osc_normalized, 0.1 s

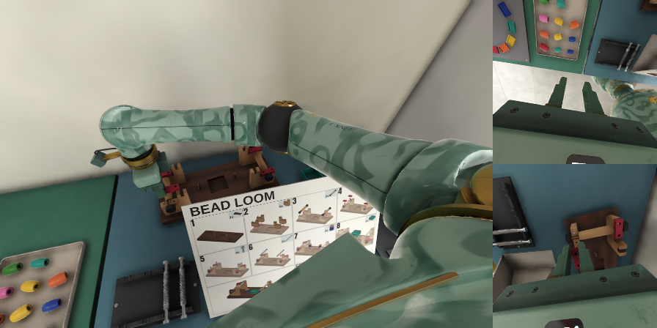R 480 -4 137, -1 0 -100, 99 -17 -1, 15. L 343 312 310, -7 1 -100, -35 -94 2, 32. Base. Head -31 50. Camera 106 -38 610, 55 -33 -77, -51 -86 0

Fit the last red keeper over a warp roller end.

[0.004, 0.026, -0.061, 0.000, 0.000, 0.000, 0.99, 0.000, 0.000, 0.000, 0.000, 0.000, 0.000, 0.43, 0.000, 0.000, 0.000, 0.000, 0.000]
